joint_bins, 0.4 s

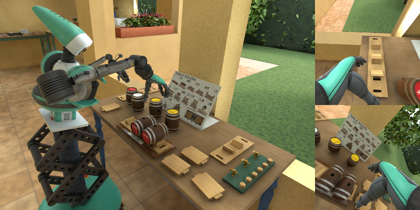R joints 73 137 -45 136 116 -57 9, 322 -403 306, 0 0 -100, 100 0 0, 96, tips 15 -12 123, 21 106 124, 4 106 125, -13 107 122, -28 104 102. L joints 41 50 -12 95 64 -85 49, 562 308 139, -12 -56 -82, -88 -33 35, 96, tips 15 18 120, 21 -112 121, 4 -112 122, -12 -113 119, -28 -110 99. Torso joints 205. Base. Camera -247 -1112 712, 57 69 -44, 78 -63 2

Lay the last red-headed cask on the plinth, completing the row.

128 128 128 128 128 128 128 255 128 128 128 128 128 128 128 128 128 128 128 128 128 128 128 144 102 125 102 160 128 85 255 128 128 128 128 128 128 128 128 128 128 128 128 128 128 128 128 128 128 128
